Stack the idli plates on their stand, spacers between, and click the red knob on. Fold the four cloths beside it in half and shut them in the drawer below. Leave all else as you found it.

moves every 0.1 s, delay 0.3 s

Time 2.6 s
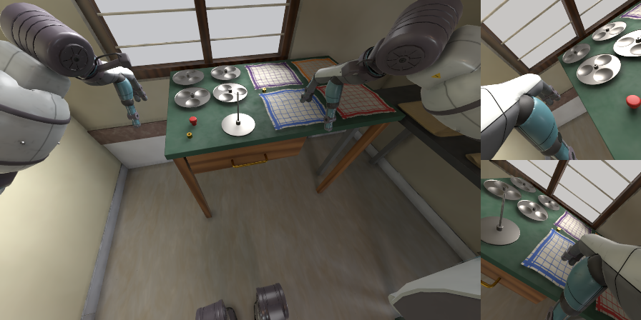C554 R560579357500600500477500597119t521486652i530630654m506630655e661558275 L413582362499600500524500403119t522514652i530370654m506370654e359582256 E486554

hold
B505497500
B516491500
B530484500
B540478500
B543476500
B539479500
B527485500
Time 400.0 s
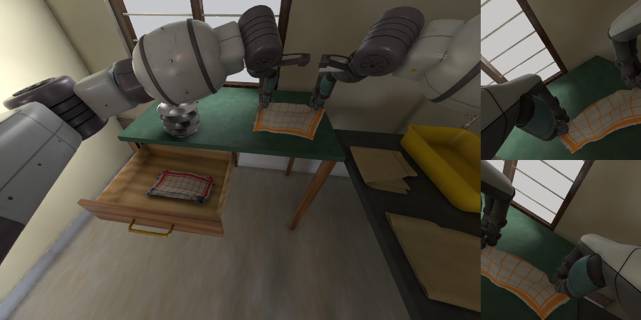C546 R567565382498598518513482598000t520552653i532561655m506564655e650523268 L521566388507598517487517402000t522453654i532437655m506441654e404544329 E507546

hold
hold
hold
hold
hold
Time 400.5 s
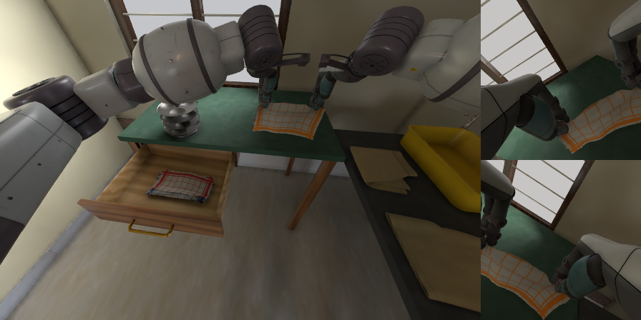C546 R567565382498598518513483598000t520552653i532561655m506564655e650523268 L520566388507598517487517402000t522453654i532437655m506441654e404544329 E507546

hold
hold
hold
R499500499 L499500500
R495500497 L495500498
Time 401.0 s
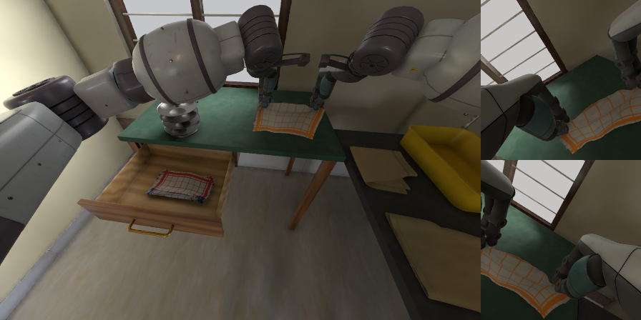C546 R567565382498598518513483598000t520552653i532561655m506564655e650523268 L520566388507598517487517402000t522453654i532437655m506441654e404544329 E507546

R489500495 L489500495
R481500491 L480500491
R473500487e493494510 L473500487e473499489
R468500485e490493513 L468500485e469498486
R466500484e489494515 L466500484e467500484
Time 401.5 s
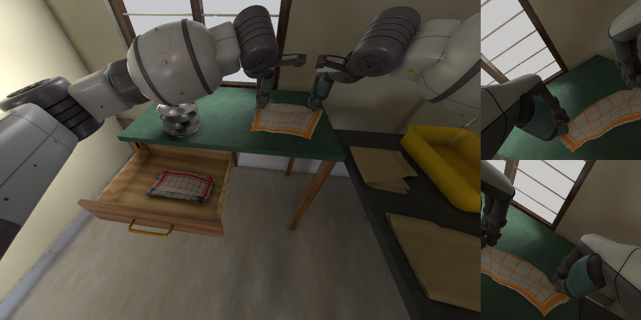C546 R563565381498598518513483598000t520552653i532561655m506564655e649523269 L517566386506598517487517402000t522453654i532437655m506441654e401544328 E507546

R466500484 L466500484e466501482
R466500483 L466501484e467501481
R465500483500499500500 L466500484e468500480
R466501483 L465501484e470500479
R466500484 L465500484499499500500e469499477
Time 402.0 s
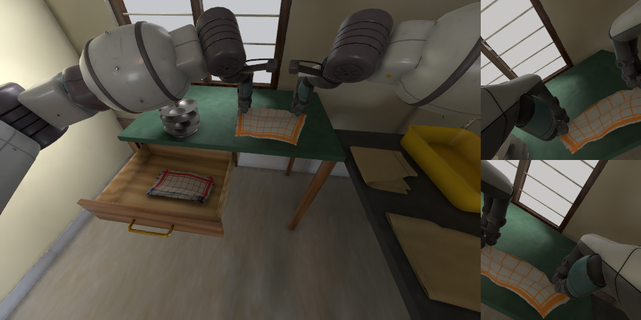C546 R546565373498598518513482598000t520552653i532561655m506564655e644521276 L500566378507598517487518402000t522453654i532437655m506441654e385544320 E507546

R466500484 L466500484e470498476
R466501485 L466501485e469498474
R465501486499499499500 L465501486
R464502487 L464502488
R463503490500500500500 L463502490500500500500
